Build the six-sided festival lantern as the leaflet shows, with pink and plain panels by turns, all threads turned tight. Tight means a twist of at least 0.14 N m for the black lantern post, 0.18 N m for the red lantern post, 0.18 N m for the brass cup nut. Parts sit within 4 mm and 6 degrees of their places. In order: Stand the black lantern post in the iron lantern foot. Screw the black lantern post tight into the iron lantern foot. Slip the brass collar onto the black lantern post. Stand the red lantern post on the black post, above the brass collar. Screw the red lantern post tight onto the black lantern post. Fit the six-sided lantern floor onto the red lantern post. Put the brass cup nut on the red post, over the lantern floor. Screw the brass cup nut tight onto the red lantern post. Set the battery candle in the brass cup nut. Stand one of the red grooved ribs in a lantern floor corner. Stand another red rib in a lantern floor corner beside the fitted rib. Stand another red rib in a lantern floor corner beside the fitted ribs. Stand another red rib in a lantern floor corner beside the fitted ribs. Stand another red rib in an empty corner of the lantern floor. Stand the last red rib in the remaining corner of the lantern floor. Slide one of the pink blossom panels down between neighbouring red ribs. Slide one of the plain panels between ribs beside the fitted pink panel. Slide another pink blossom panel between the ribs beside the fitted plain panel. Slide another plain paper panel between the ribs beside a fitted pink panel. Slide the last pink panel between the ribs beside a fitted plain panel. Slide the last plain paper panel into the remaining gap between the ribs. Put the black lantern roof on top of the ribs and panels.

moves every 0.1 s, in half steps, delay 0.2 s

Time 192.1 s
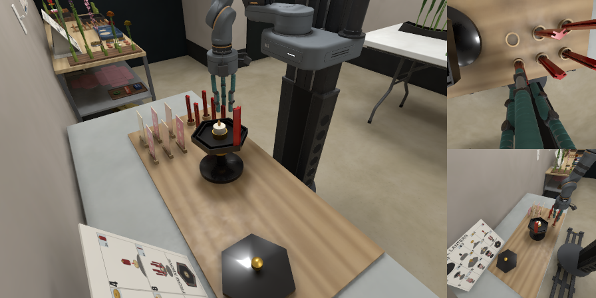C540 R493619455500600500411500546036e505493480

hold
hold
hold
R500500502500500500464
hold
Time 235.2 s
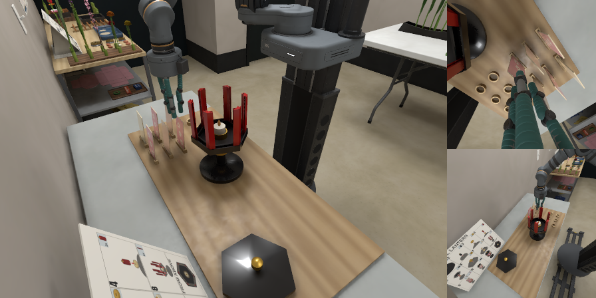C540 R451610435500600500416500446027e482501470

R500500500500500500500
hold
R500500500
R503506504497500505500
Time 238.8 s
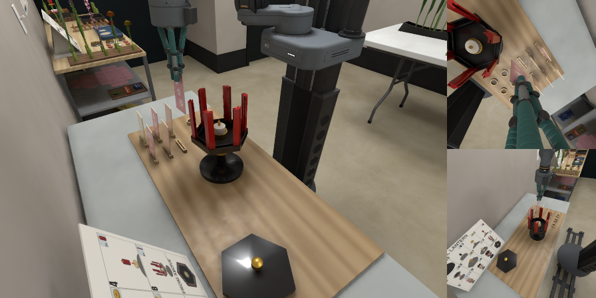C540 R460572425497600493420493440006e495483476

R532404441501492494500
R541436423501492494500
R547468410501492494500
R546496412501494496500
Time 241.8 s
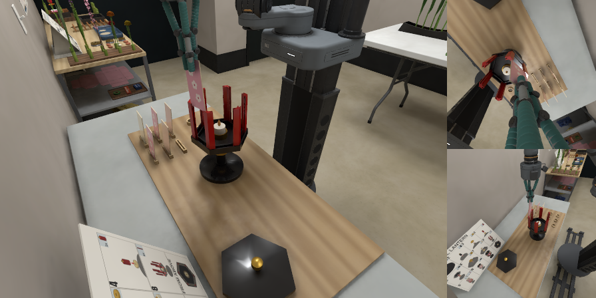C540 R475556396504600494426499433006e499487453

R506528489509500507500
R507542491507500505500
R503562495505500503500e499526492
R500576500
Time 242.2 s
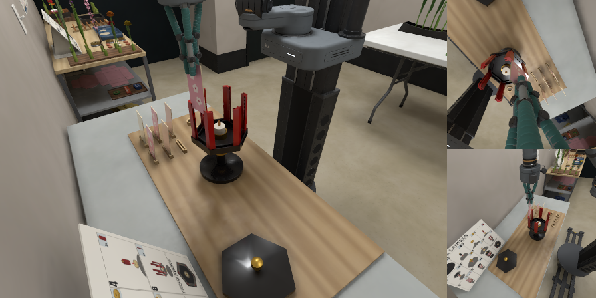C540 R476560394501600499426500433006e500489448

R498582502
R500578500
R500564500
R500548500
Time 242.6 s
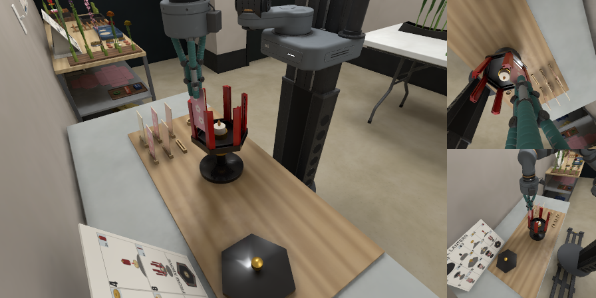C540 R476576394500600501426501433006e499495447

R500534500
R500524502
R500512502
hold
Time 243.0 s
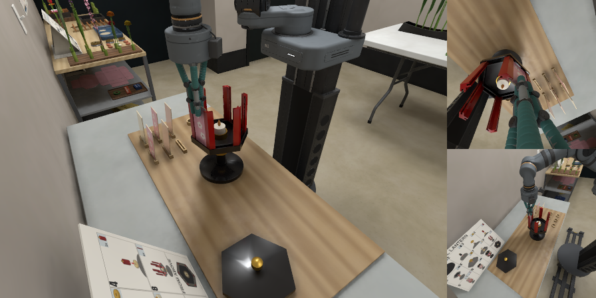C540 R477586394500600500426500433006e498498447

R500502500
hold
R500502500500500500514
hold
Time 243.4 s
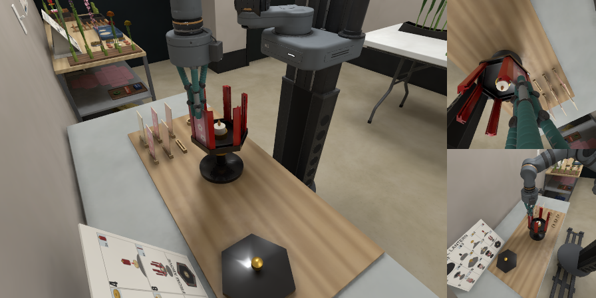C540 R476587394500600500426500433006e498498447

hold
hold
hold
hold
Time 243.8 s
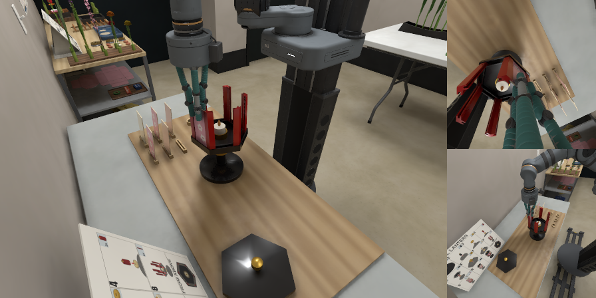C540 R476587394500600500426500433020e498498447

R500488500500500500506
R498474500
R491454507
R477440520500502500500
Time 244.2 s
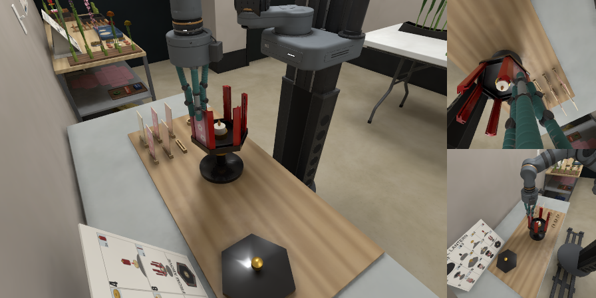C540 R476586394500600500426500433020e498498447

R448452544500506500500
R423476568502508500500
R411510578502508500500
R414536575500508500500e452516546
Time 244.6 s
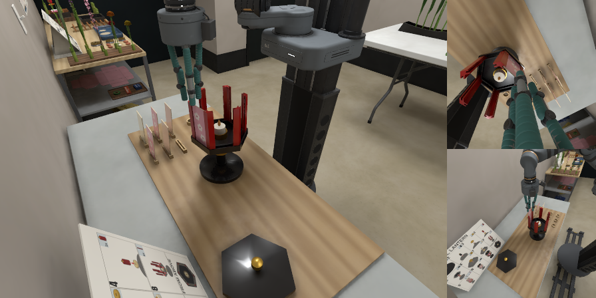C540 R471576399500600499425499434026e497493452

R427564566500508500500
R436582556500508500500
R445596549500508500500
R450598544500508500500
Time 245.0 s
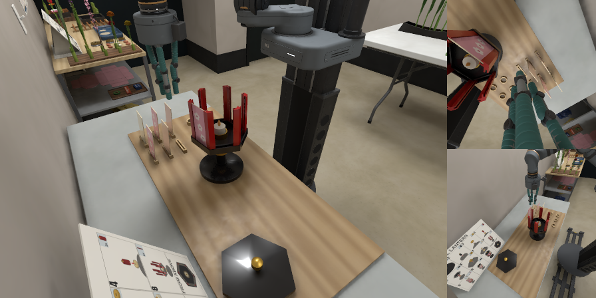C540 R453582415500600500421500439026e487495461

R457588539500508500500
R466572531498506502500
R478550517498504502500
R491532507
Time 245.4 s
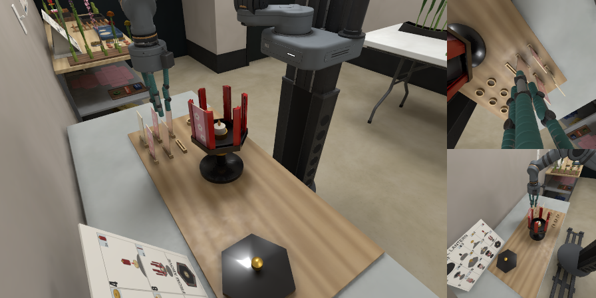C540 R442604426501600501417501444026e477507465

R498514500
R500504500
hold
hold
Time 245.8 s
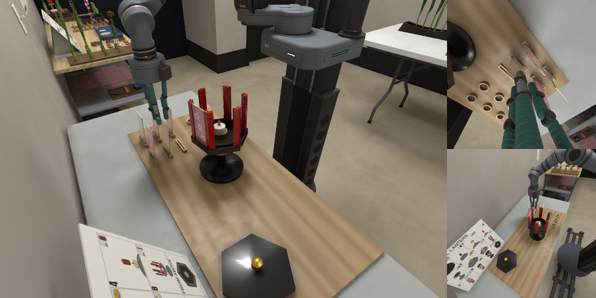C540 R440611427500600500416500445026e475509465

R504506501497500505500
R509514503494500511500
R509530505494500511500
R507542505493500509500
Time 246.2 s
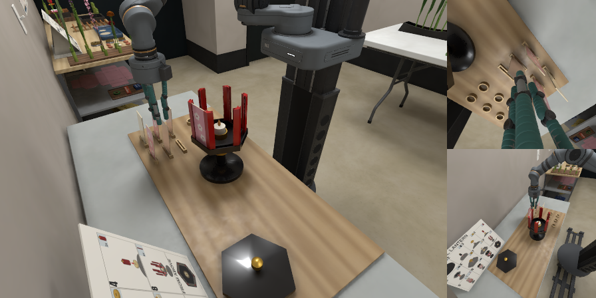C540 R440611427498600499416497445026e477508466

R502544502
R500532498
R500516498
hold
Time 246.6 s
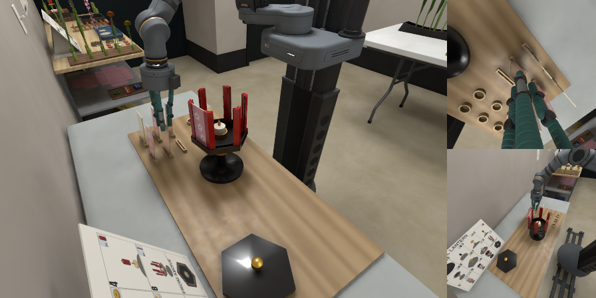C540 R441619428492600495417491445026e478511467

hold
hold
hold
R500500500500500502474
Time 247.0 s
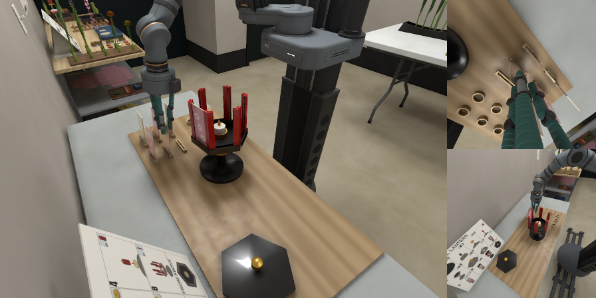C540 R441621428492600495417491446026e478512467

hold
hold
hold
hold
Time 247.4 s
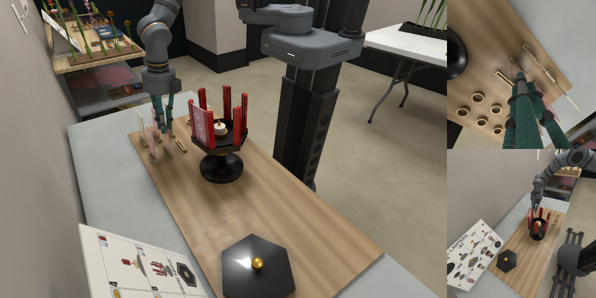C540 R441621428491600495417490445012e478511467

hold
hold
hold
hold
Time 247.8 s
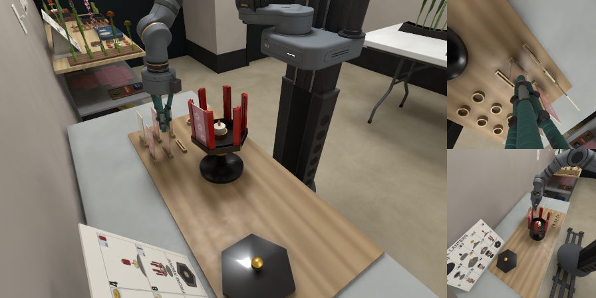C540 R441621428492600495417490446007e478512467

hold
R500488500e505496507
R502470502e510484513
R505442503500502500500e512468514
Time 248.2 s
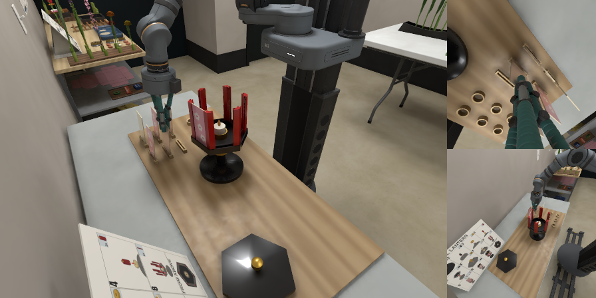C540 R441620428492600495417490446006e479511467

R510420502500506498500
R521406493500520498500
R532404483499536496500
R539406474501550496500
